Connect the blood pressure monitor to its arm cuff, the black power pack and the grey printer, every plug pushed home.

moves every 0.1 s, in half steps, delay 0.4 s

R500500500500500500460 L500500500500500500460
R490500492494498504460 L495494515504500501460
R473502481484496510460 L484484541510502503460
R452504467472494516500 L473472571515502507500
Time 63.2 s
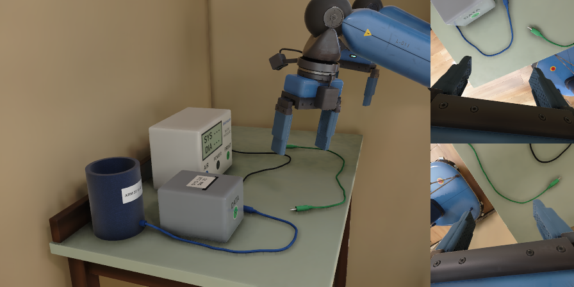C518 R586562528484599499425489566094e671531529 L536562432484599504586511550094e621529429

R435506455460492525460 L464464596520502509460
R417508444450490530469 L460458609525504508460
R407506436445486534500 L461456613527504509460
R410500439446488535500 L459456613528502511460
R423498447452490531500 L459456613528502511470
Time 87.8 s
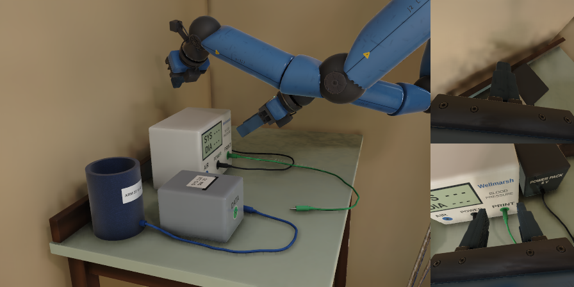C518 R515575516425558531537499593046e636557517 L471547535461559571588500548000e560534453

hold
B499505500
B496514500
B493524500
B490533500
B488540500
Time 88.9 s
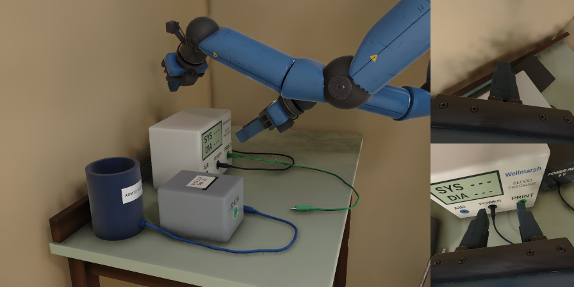C518 R514575501424558531537499593046e635557502 L470547521461559571588500548000e559534438

B489535500
B491528500
B494520500
B497511500
hold
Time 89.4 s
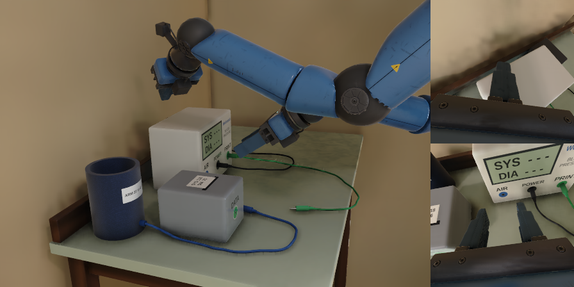C518 R512575474424558531537499593046e632557476 L468547494461559571588500548000e556534412

hold
hold
hold
hold
hold
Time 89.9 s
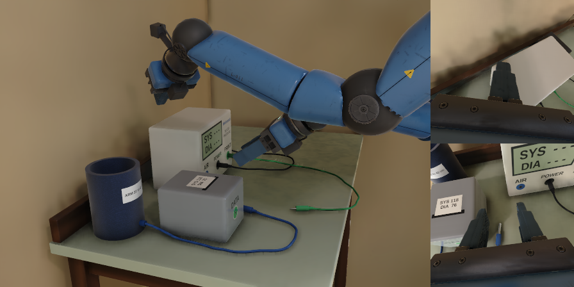C518 R511575464424558531537499593046e631557465 L467547483461559571588500548000e555534402

hold
hold
hold
hold
R523506493501496498500 L501518477
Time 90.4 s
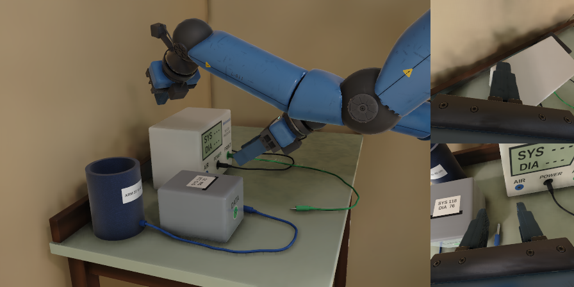C518 R511575464424558531537499593046e631557466 L467547484461559571588500548000e555534402

R551514487499492497500 L504540451
R576522481497490497500 L507562427
R594528476497486495500 L507574414
R603532475498484493500 L507580408500498500500
R603532475498484493500 L505574413
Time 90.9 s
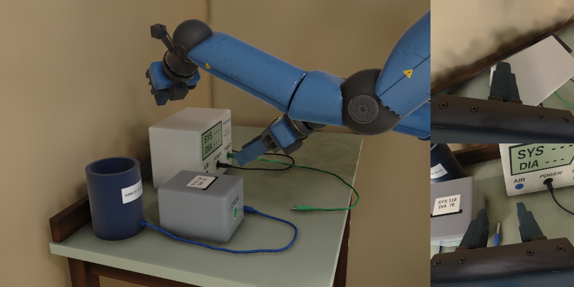C518 R513576464424558530536499593046e633557466 L467549483461559571588500548000e556535401

R600532476497486495500 L505560432
R592530477497486495500 L503542453
R571522483497490495500 L502522475
R548516488499492496500
R525508494
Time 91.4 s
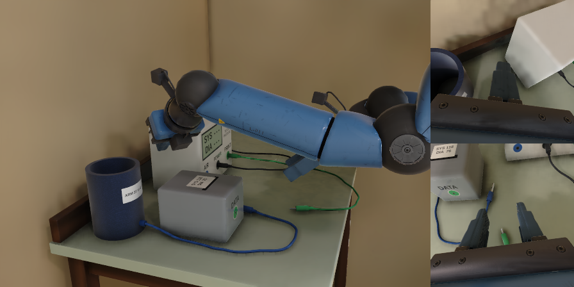C518 R538584458424563519523499597046e658558473 L469569460461559571587500549000e565545388

hold
hold
hold
R477512501500498506500
R453524503500494513500
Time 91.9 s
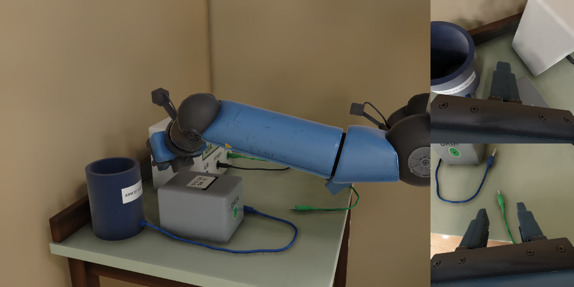C518 R556589454425566511515500599046e672554481 L470574453461559571587500549000e567547384

R446530505500494513500
R453530503501494511500
R468528502502496507500
R482528503501498504500
R491526501
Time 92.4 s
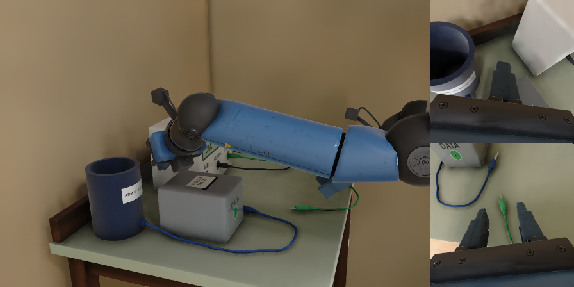C518 R550592454422562510512500599046e670555479 L470574453461559571587500549000e567547384

R494524500
R496516501
hold
hold
hold
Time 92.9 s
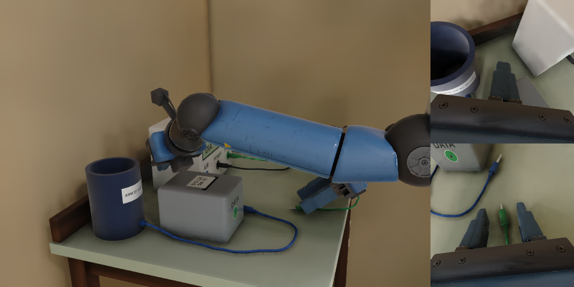C518 R542600455418557507509501600046e665556476 L469574453461559571587500549000e567547384

R500504500501500498460
R500504500501500498460
R500504500498500499460
hold
hold
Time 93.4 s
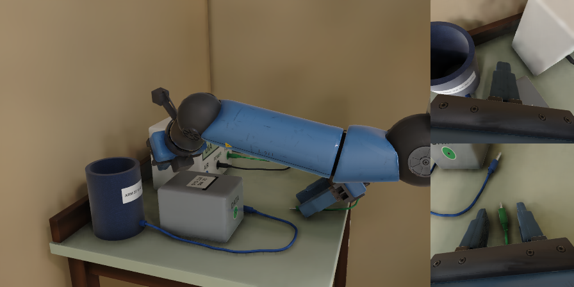C518 R542601455418557508509500600046e665556475 L470574453461559571587500549000e567547384

R499504497498500499464
hold
hold
R499492497
R497472497
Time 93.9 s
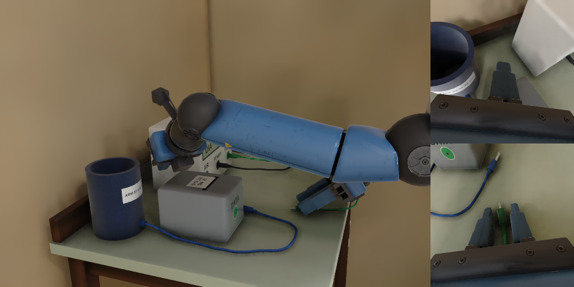C518 R542601455418557508510500600022e665556475 L470574453461559571587500549000e567547385

R485456487494504500500
R468454469487512502500
R450468452479516506500
R439488442475520506500
R434500438473520506500
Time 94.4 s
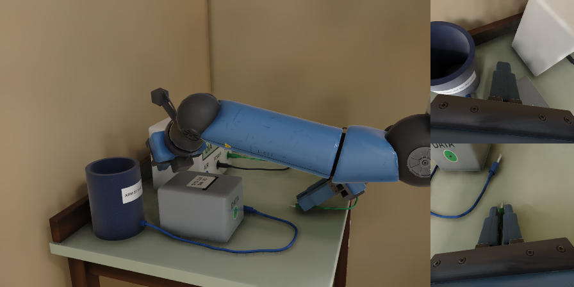C518 R541599454418557507510501600010e665556475 L469574453461559571587500549000e567547384

R436504439475520506500
R448502447477518505500
R462500460482512505500
R478500478489508503500
R492500491
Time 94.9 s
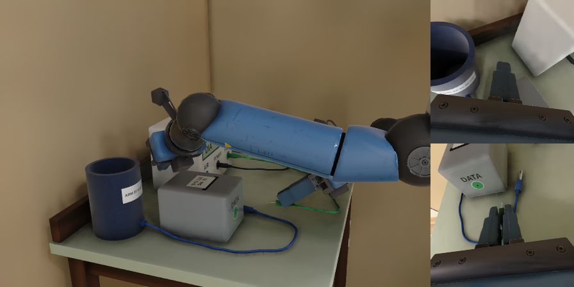C518 R528592442417555509525521595010e649558470 L469574453461559571587500549000e567547384

hold
hold
R488500504500502500500 L501514498
R476500509500504500500 L501528498500502500500
R472500510 L501528498
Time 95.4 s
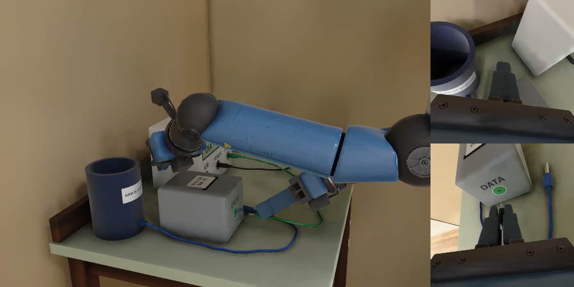C518 R518593432417554511534535587010e637557464 L469574453461559571587500549000e567547385

R474500508500502500500 L501522498
R479500508 L502518501
R483498507 L502514501
R485498508 L504512499
R482498509501502503500
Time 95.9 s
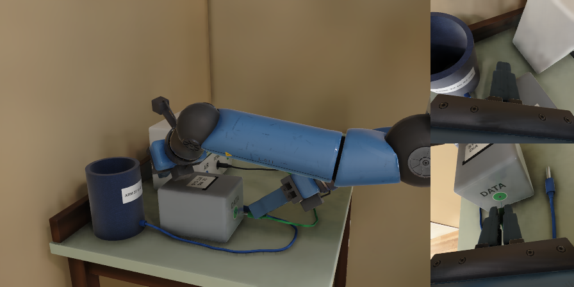C518 R514593434417554512535535587010e634557463 L470579453461559571588500548000e567547384

R480496510 L507514498
R480496510 L509514499
R475494511503502505500 L509514497
R475494513
R480494510 L511514497
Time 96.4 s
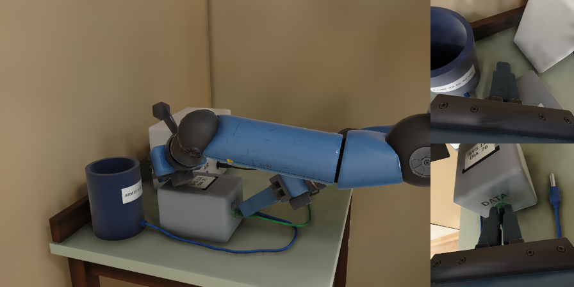C518 R510593435417554513536535587010e631556462 L469581453460558571588501548000e567547384

hold
hold
R487494508 L509512497
R492496504501502503500 L509510499
R499498502 L507506498
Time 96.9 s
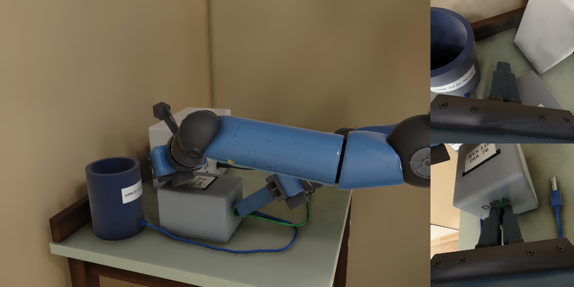C518 R509593435417554512535534587010e630556461 L469580453460557571587501549000e568547384

R503500499500500500500 L504504499
R504500499
R504500499500500500522
R502500501
hold
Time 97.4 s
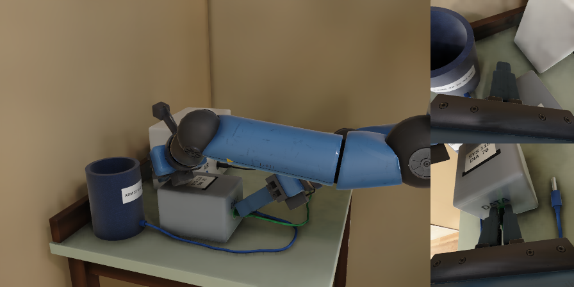C518 R509593435417554512535534587010e630556462 L469581453461558571588501548000e568547384

R500498500
hold
hold
R500500500
hold
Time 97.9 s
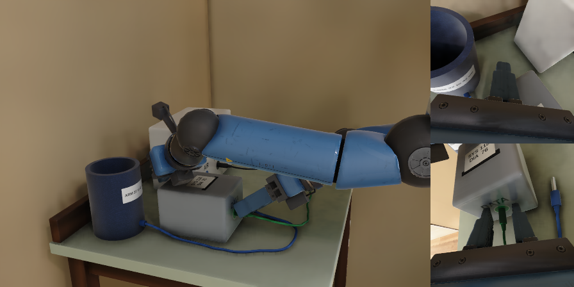C518 R509593436417554512535534587032e630556462 L469581453461558571588500548000e567547384

hold
R513482498 L503478503
R527464500503500499500 L501452511
R543464516513504494500 L492430531500496500500
R552478534525510489500 L486424554500494500500
R549496550532514487500 L480420573500492500500
R541512555533516483495 L475422584500490500500
R529514545528512486500 L471440596500488500500
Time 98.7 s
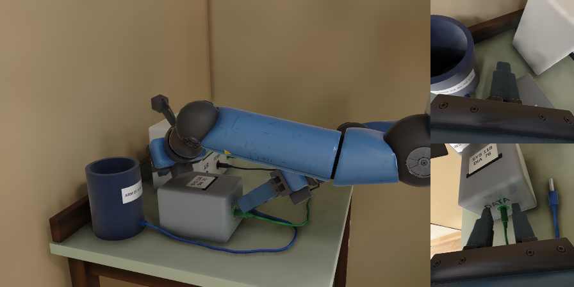C518 R511589435417554513535533587032e632557462 L469576454461559571588500548000e567547385

R519510532520508492500 L468464603500488500500
R511506516510506495500 L470492606500488500500
L471512600500490500500
L480520575500492500500
L486518550
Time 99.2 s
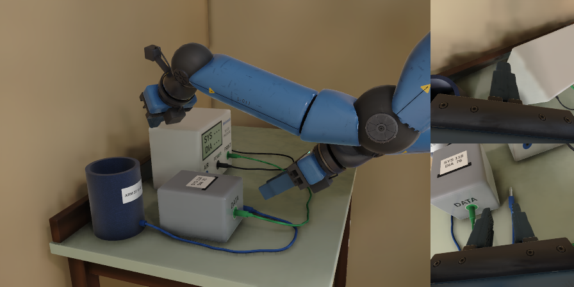C518 R523588447427558536547505588032e637557464 L463556475455559567583500555000e558538397

L494512523
hold
hold
L501500498500498500500
hold
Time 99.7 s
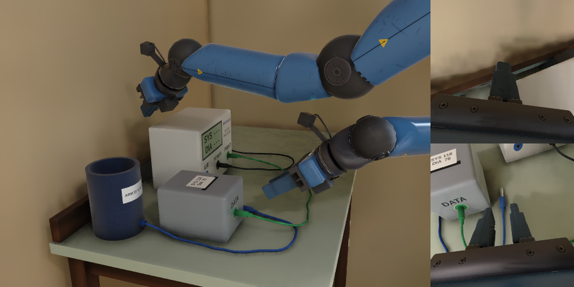C518 R525589450429557541550500587027e637557464 L456557498450559564579500562000e549521413

hold
R482512511500496500500
R462524521500494500500
R456530524500494500500
R462532519500494500500
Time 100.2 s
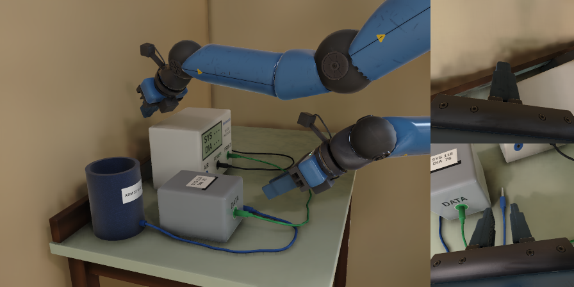C518 R525589449429557541550500587027e637557464 L456558499450559563578500562000e549521414

R475530513
R485526508500498500500
R492526506
R495524503
R497514501
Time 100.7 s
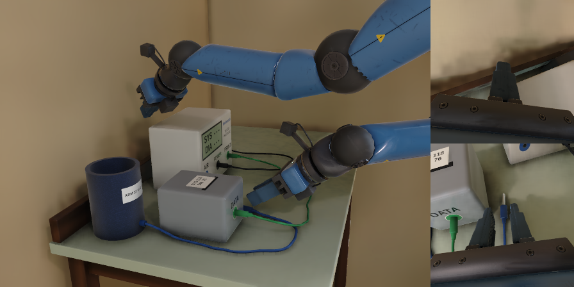C518 R516595454427557537546500589027e632557463 L456558499450559563578500562000e549521414

hold
hold
hold
R500504500500500500473
hold
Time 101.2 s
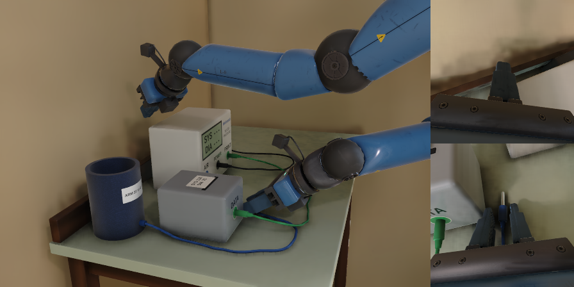C518 R513601455427557537545500589027e630556463 L456558499450559563578500562000e549521414

hold
hold
hold
hold
hold
hold
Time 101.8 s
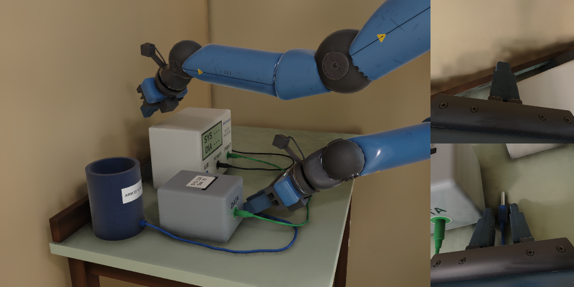C518 R513601455426557537545500589024e630556463 L456558499450559563578500562000e549521414

R501488503
R503460505
R517448525500498500500
R541462555500494500500
R527480578500492500500 L502498501
R481494584502490501500
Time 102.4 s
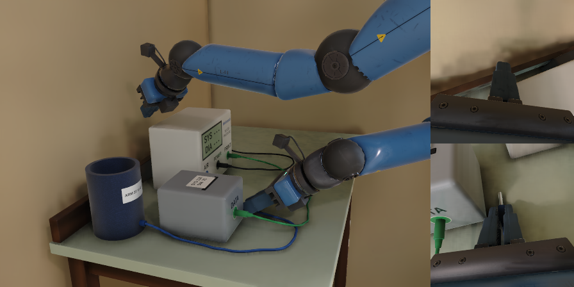C518 R513601455427557537545500589011e630556463 L456558499450559563578500562000e549521414

R451504572502492501500
R448506550500494500500
R462502527
R486498510
R501498503
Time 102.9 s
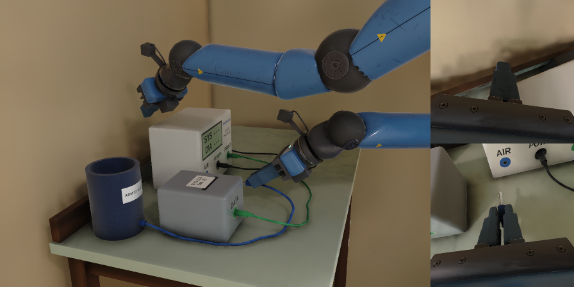C518 R516592471425557532539500592011e638558468 L456558499450559563578500562000e549520414

hold
hold
hold
hold
R499500497
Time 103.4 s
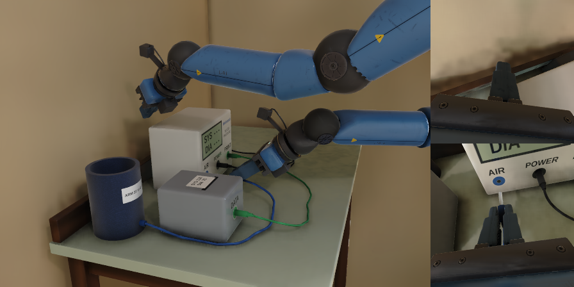C518 R508593478424557530537500593011e632557468 L456558499450559563578500562000e549520414

R499500497
hold
hold
hold
R487498506 L500516500
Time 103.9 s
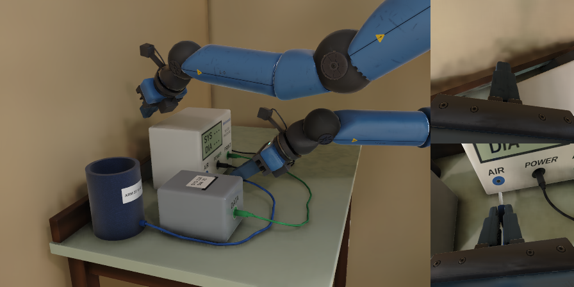C518 R508593478424557530537500593011e632557468 L456558499450559563578500562000e549520414

R473498510 L500532500
R471498512 L500532500
R475500513 L500526500501500503500
R477500512 L501522498
R480498508 L503520499
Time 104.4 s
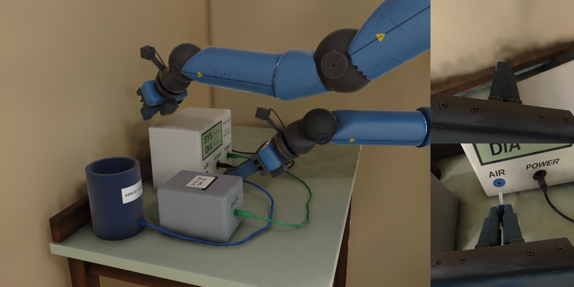C518 R506593479424557530537500593011e631557468 L456560499450559563578500562000e549520414

R483498507
R481498506 L505520497497502497500
R479498508501500503500
R476498509501500504500 L508520496
R476496509 L509520497
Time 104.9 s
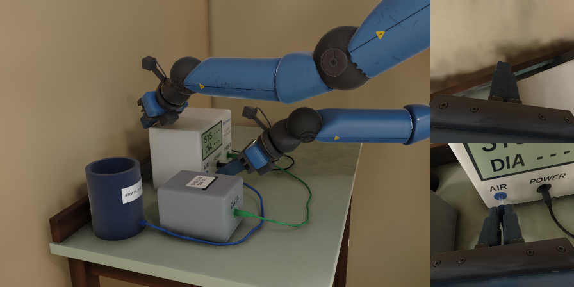C518 R500593482424558530537500593011e624555468 L455565499448557564578501563000e549519414

R473494510501500504500
R468494513503500505500 L512520496
R463492515
R459490516503500509500
R456488517
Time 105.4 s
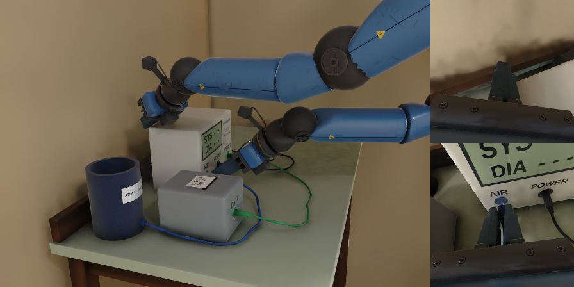C518 R497593482424558530537500593012e621554469 L455565499448557564578501562000e549519414

hold
hold
hold
R471488512 L515522494
R468488513
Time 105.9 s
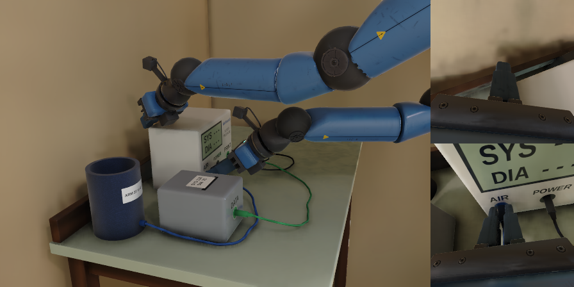C518 R495593484424558530537499593012e619553469 L455565499448556564578501563000e549520414

R466488514
R463488515501500509500 L515522494
R463488517491500514500
R465488516484500518500
R468488515499502510500
R468488513520502502500
R468488513532500498500
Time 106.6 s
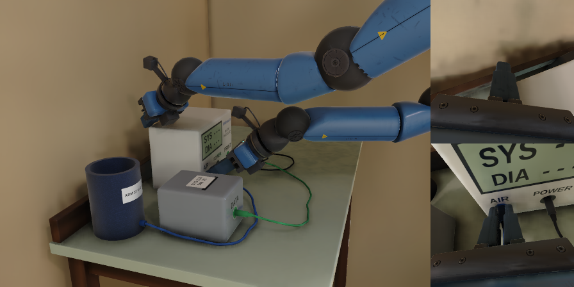C518 R494593484425558530537500593012e618553469 L455564499447556564578501563000e549520414

R469488511528500497500
R471488512508500507500
R472488514489498515500
R472488514487500515500
hold
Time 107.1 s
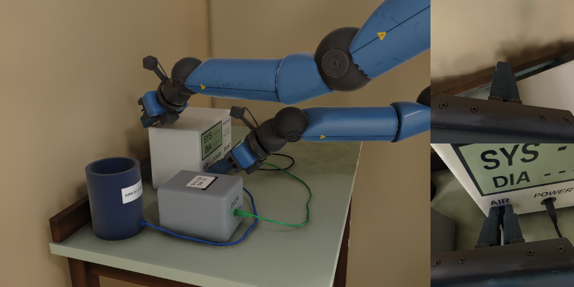C518 R493593484425558533537495593012e616553468 L455564499447556564578501563000e549520414

hold
R480490508502500507500 L513522494
R490494505501500504500 L510518495
R497496501501500503500 L509512497
R503498499501500503500 L508506496
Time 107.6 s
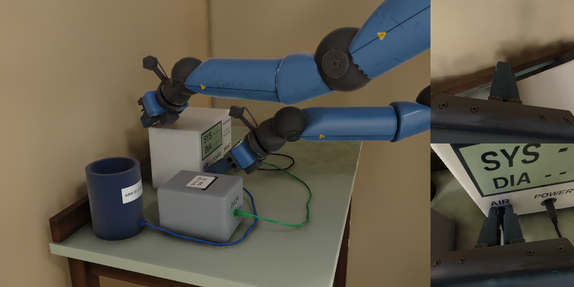C518 R493593484425558531537499593012e617553469 L455564499447556564578501563000e549520414

R505498497
R504498499502500501520
R503498499
R500498500
hold
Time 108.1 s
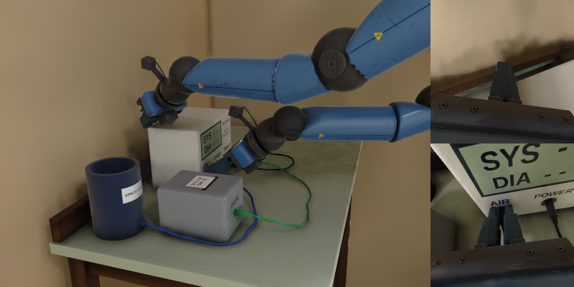C518 R493593484425559531537499593012e617553469 L455565499449558564578501562000e549520414

hold
hold
hold
hold
hold
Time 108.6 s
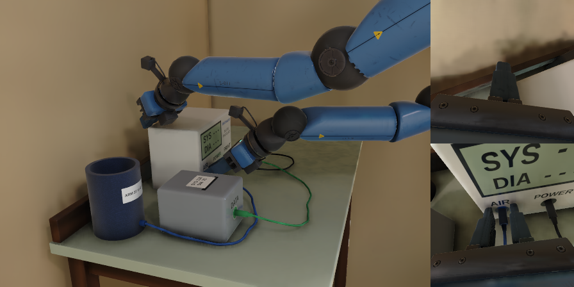C518 R493593484425558531537498593032e617553469 L455565499449558564578501562000e549519414

hold
hold
R504498499
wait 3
R517474493 L508486496
R536452487 L511466493
R561444480 L518446485
R583446479499500502528 L528440473
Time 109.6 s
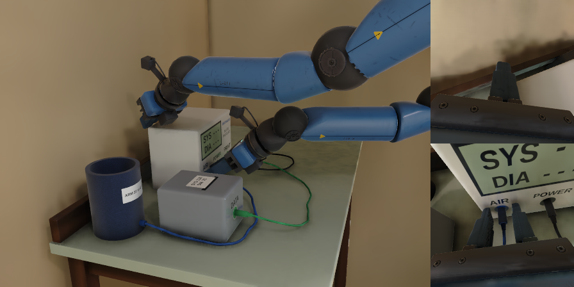C518 R493593484425558531537498593032e617553469 L455565499449558564578501562000e549519414

R598456477 L535440465
R600464478500500500500 L538444460500500500540
R581474482 L532454466500500500540
R556482489 L523466476500500500540
R527492494 L511482487500500500540
